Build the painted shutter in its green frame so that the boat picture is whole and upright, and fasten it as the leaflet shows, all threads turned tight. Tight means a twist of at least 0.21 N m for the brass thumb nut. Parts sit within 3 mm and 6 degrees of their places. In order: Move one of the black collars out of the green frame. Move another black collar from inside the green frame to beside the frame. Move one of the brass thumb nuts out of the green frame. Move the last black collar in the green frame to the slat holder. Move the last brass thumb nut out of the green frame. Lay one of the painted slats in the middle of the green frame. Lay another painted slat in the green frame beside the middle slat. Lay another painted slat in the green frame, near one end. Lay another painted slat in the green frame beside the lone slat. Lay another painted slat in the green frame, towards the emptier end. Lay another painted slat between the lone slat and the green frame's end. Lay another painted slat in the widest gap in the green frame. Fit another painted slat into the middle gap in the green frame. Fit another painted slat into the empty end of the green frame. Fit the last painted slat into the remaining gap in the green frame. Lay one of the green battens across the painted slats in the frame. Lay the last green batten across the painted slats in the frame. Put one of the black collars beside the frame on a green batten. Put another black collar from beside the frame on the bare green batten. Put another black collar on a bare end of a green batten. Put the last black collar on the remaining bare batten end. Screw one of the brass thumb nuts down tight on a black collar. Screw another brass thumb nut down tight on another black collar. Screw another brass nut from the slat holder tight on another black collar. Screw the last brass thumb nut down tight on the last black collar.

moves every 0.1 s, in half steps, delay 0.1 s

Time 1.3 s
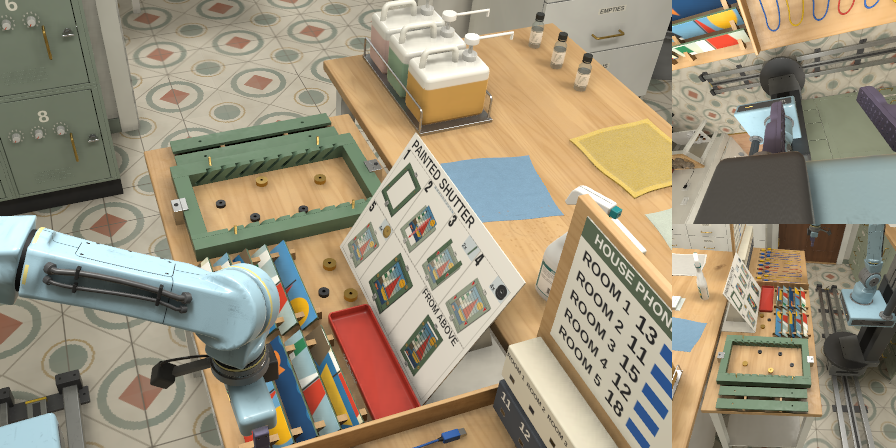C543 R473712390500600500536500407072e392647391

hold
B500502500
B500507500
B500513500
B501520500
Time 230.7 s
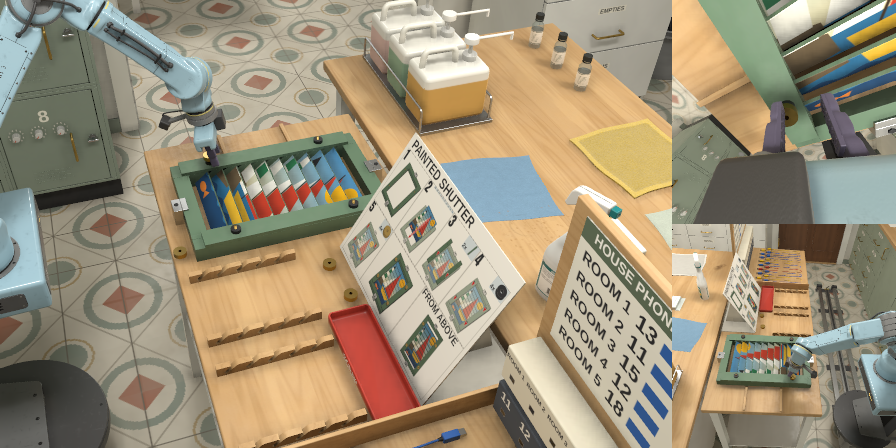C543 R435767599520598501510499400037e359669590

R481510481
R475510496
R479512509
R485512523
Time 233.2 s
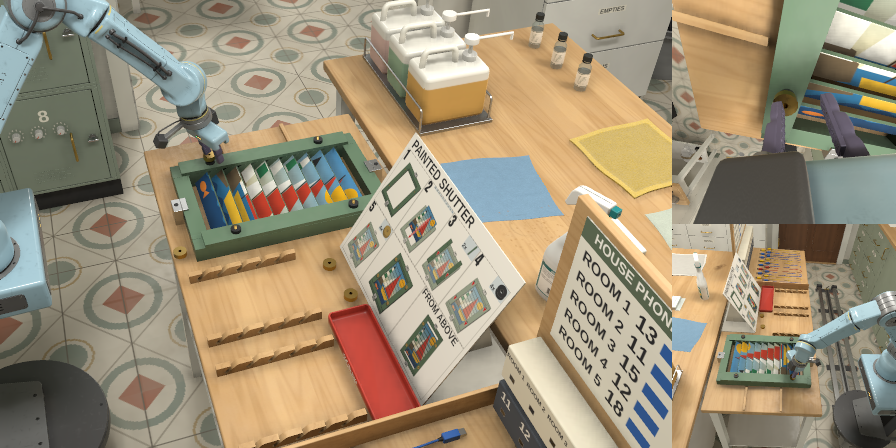C543 R431767600514598513574498432037e365663575

R480498513
R487502506
R496508501
R500516500
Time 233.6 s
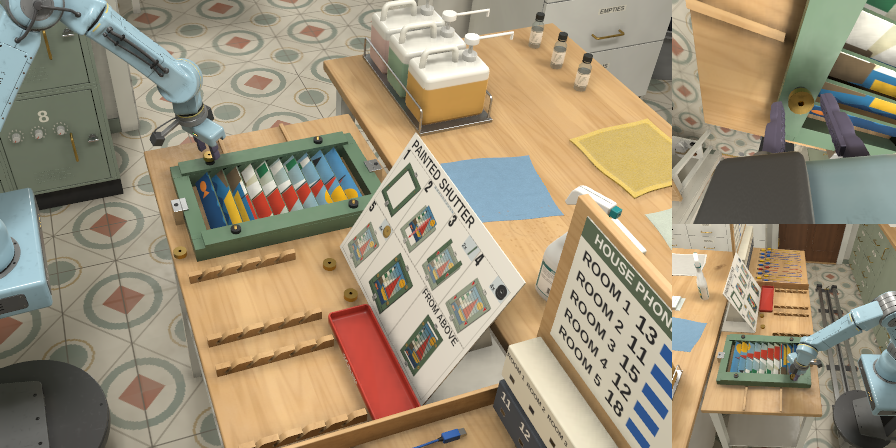C543 R428768603514598514575499434037e364663575

R504514497
R507510493
R505504493
R502502498
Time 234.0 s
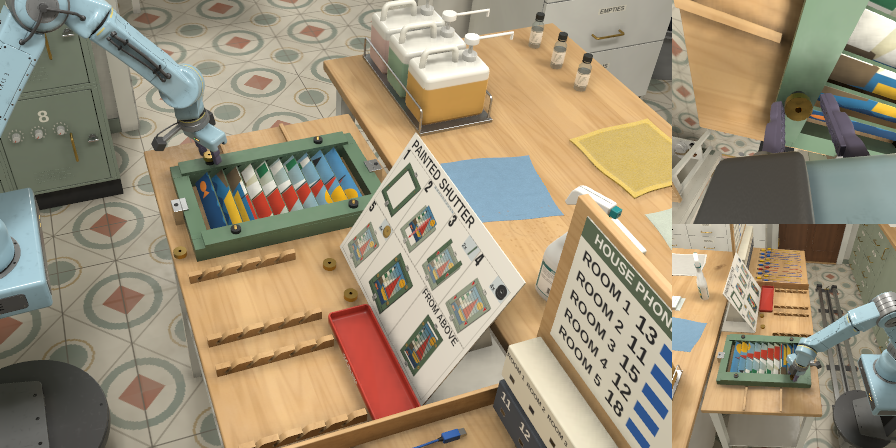C543 R428770602513598514575499433037e365663576

hold
hold
R502500500500500500463
hold
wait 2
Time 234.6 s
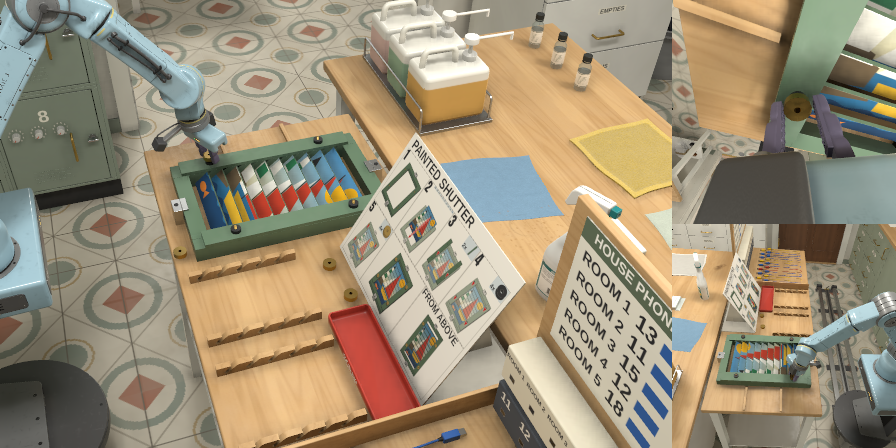C543 R429770602513598514575499433027e365664575

hold
hold
hold
hold
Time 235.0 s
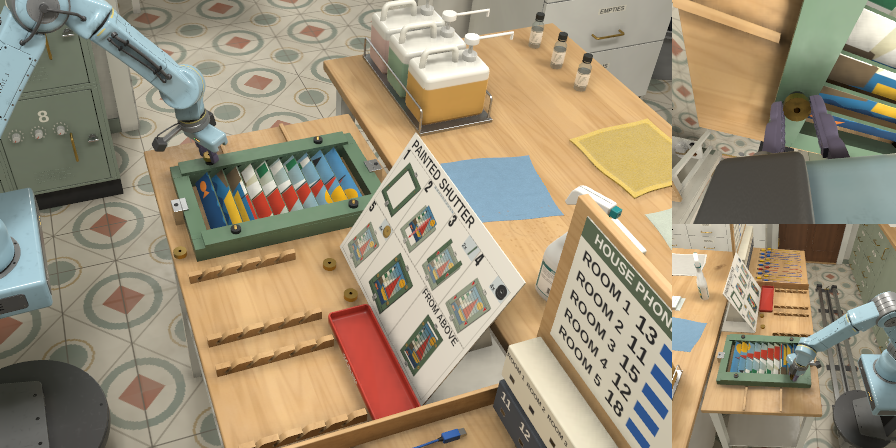C543 R429770602513598514575499434026e366664575

R502500500500514500500e490504516
R504500501500530500500
R505500503500538500500
R505500503500540500500
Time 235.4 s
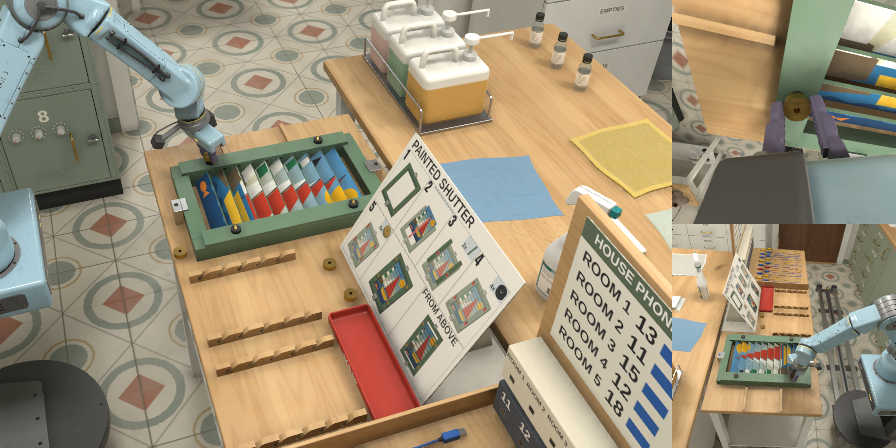C543 R429770602515598511563499422026e363665579

R504500501500540500500
R504500501500538500500
R504500501500524500500
R502500500500510500500
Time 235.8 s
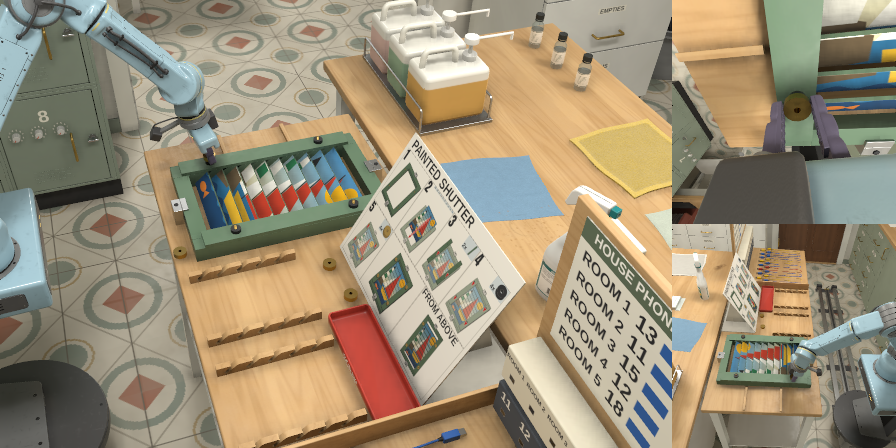C543 R430770602518598508543499410027e360666584

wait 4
R500502498
hold
hold
R502502498500518500500
R504502499500536500500
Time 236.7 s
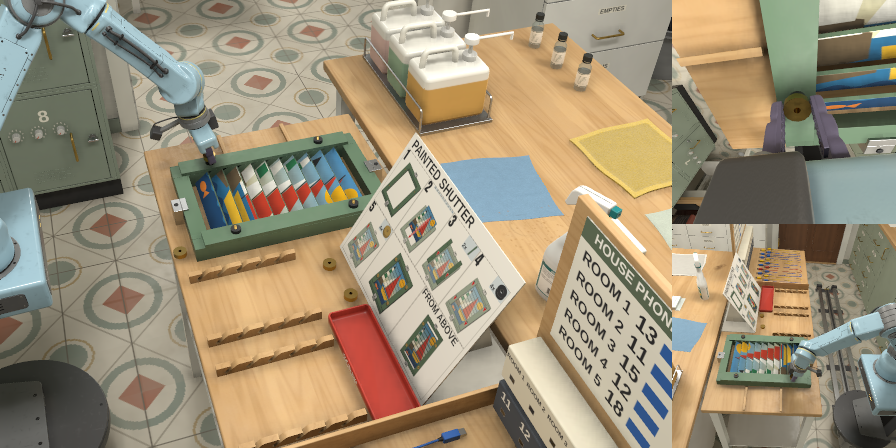C543 R430770602518598507538500408027e360667585

R506502499500542500500
R506502499500538500500
R504502497500524500500
hold
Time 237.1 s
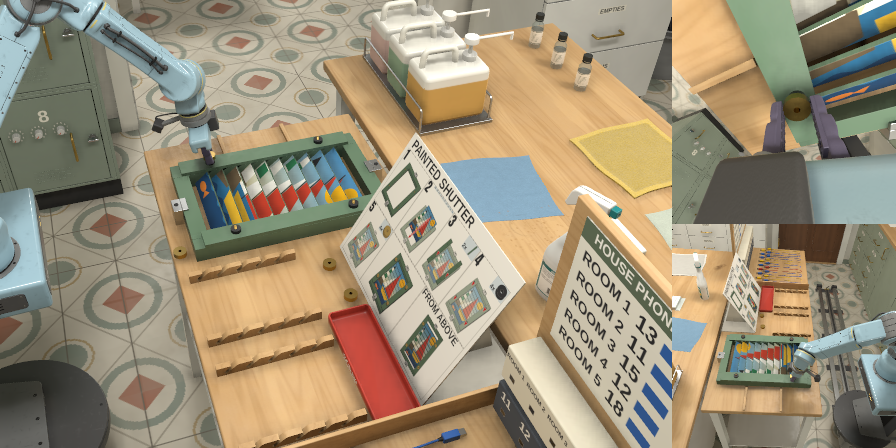C543 R431770602520598502514500401026e357669590

hold
R502502500498518500500
R504502499498534500500
R506502499500538500500
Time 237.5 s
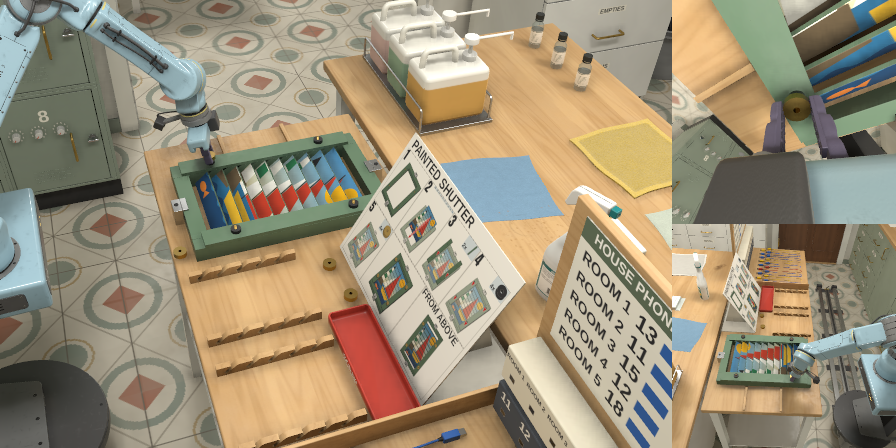C543 R431770602520598499500499400026e356671594

R504502499500538500500e487522533
R502502500500526500500
hold
R500502500500506500500
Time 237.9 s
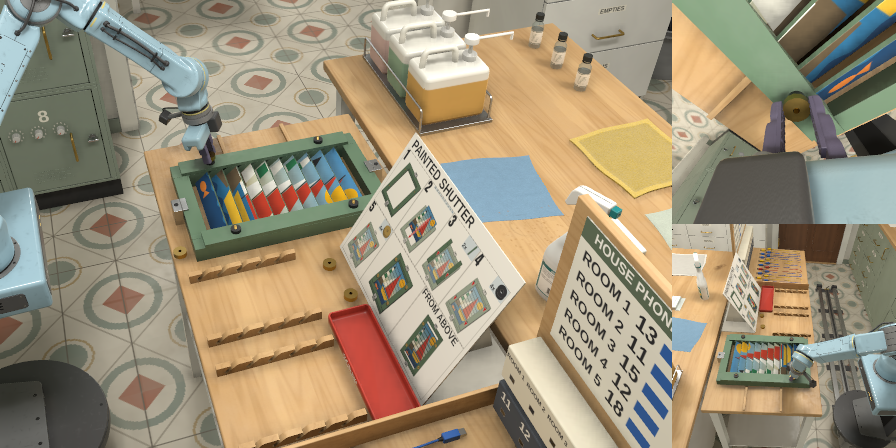C543 R432770602519598496485499401025e355674597

hold
R500502500500508500500
R502502500500522500500
R504502499500536500500
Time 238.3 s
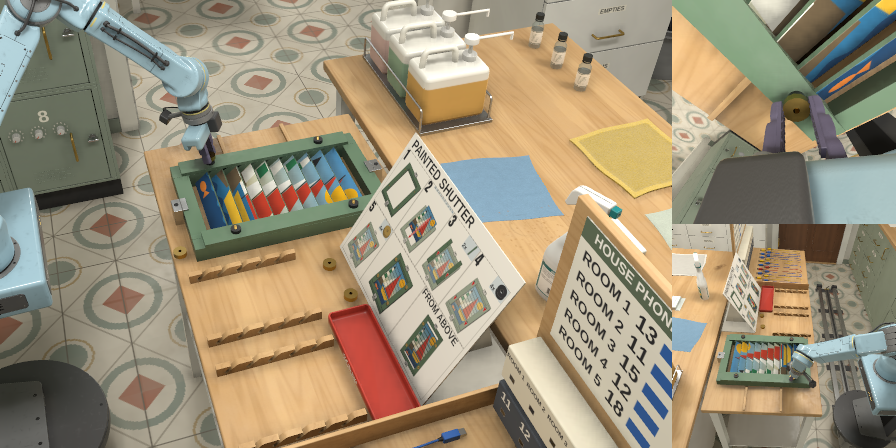C543 R432770602519598495479499402025e354675598

R504502497500542500500
R504502497500542500500
R504502497500530500500
hold
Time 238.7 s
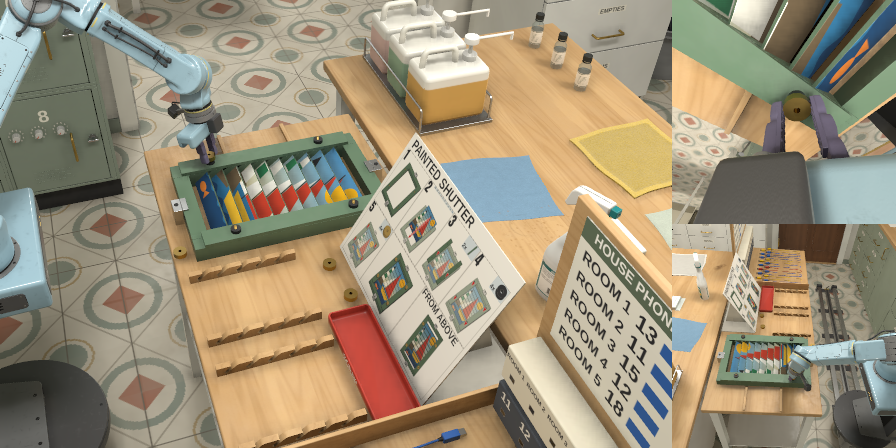C543 R433770602518598491457499410026e353678602

hold
R500502500500504500511
hold
hold
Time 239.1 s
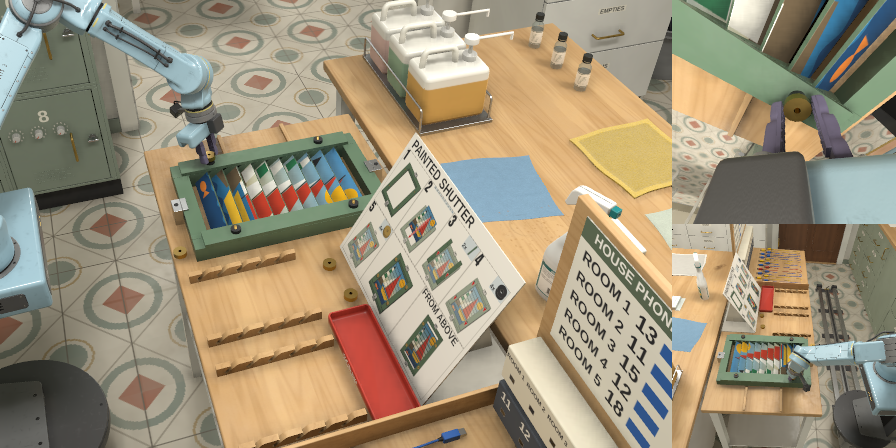C543 R433771602517598490455499411038e353679603

R500500498
R500498498
R502486502
R503472504
R504476497
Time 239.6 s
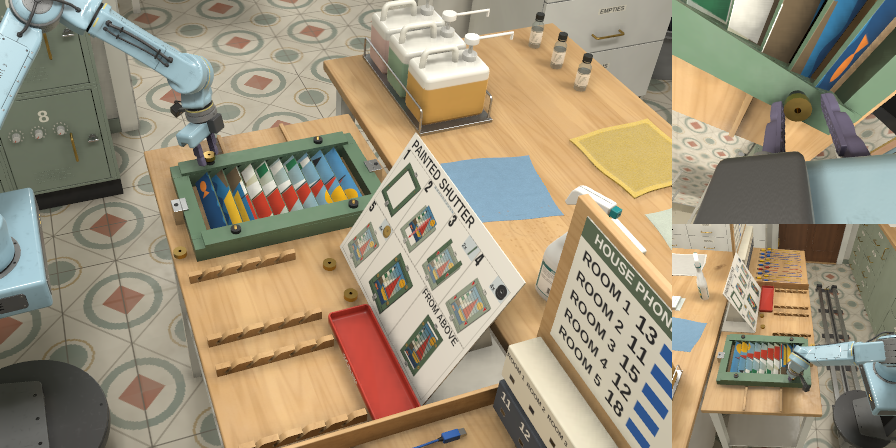C543 R433770602517598490454499411037e353679603

R506492487
R504508487
R501516494500498500500
R505512491500488500500
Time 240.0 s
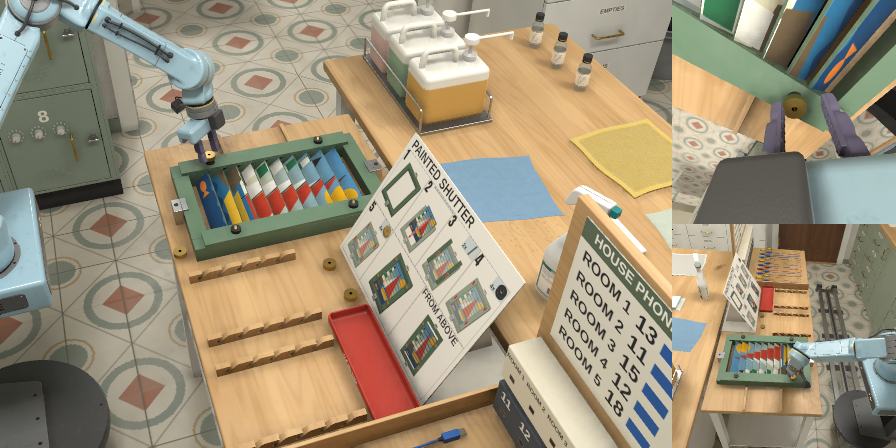C543 R434767600517598490454499411037e353678602

R509510482500476500500e514492486
R508510474498472500500
R501510471498472498500
R492510473498472498500
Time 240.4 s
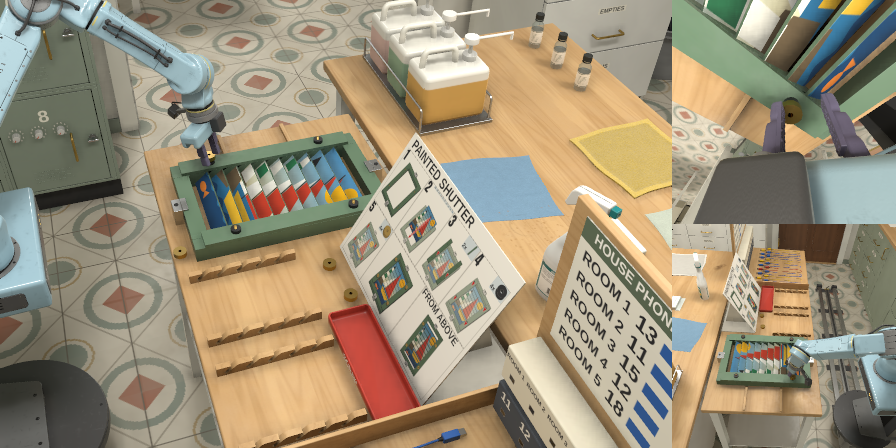C543 R435767598519598495471500404037e355674597

R482512479498470500500
R479512493496470501500
R477512506496472503500
R481512519498470502500
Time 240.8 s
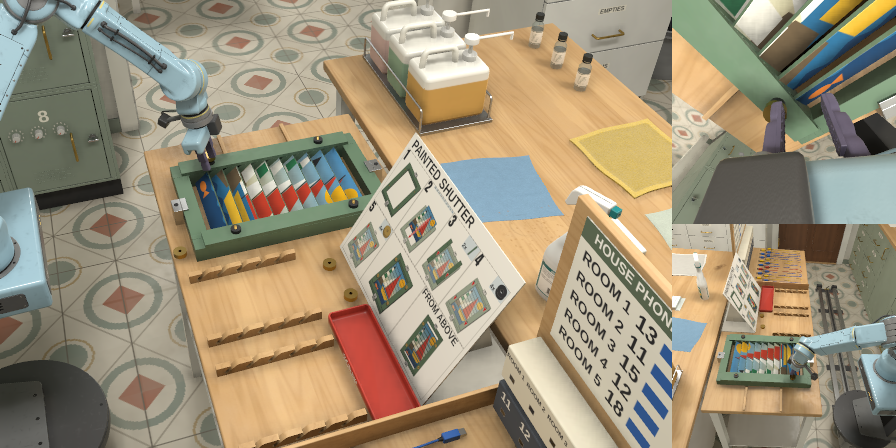C543 R432767596521598498492500400037e355669591

R490512528498470502500
R501512532498470502500
R511512531500470502500
R519512519502470502500
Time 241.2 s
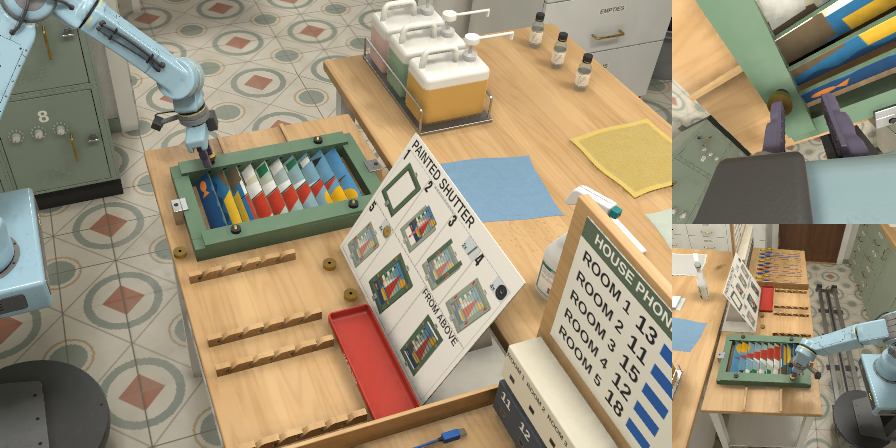C543 R431767599520598501514498401037e357668589

R525512506502470500500
R523512492502472500500
R519512481502472500500
R510512474500472498500
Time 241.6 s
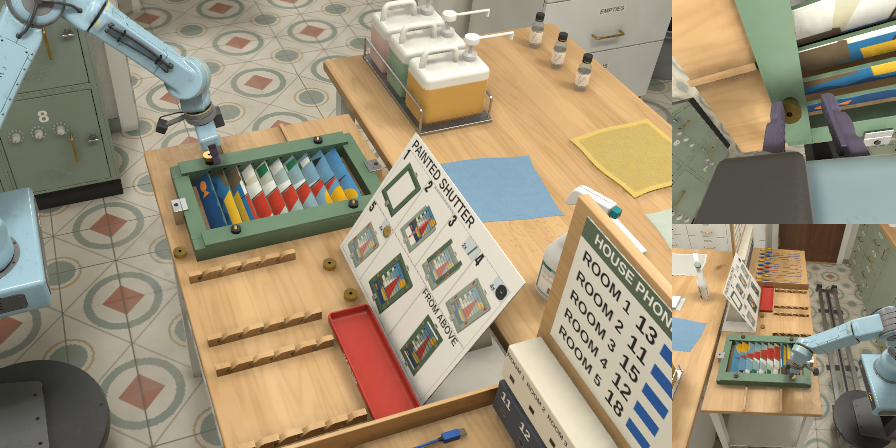C543 R434767601518598507535500406037e363667583

R500512474498472498500
R487512480498470498500
R478512489498470500500
R474512502498472500500
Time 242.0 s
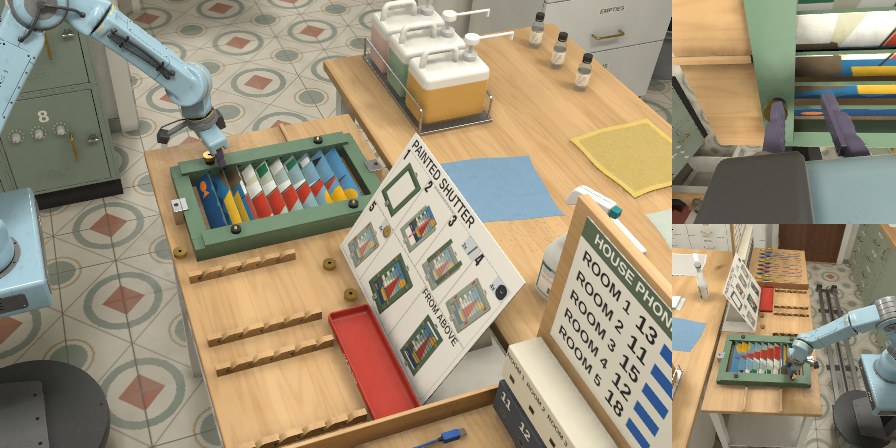C543 R434767597518598511553500415037e364664578

R476512514498472502500
R482512523497470505500
R490510528498472502500
R486504525500484502500
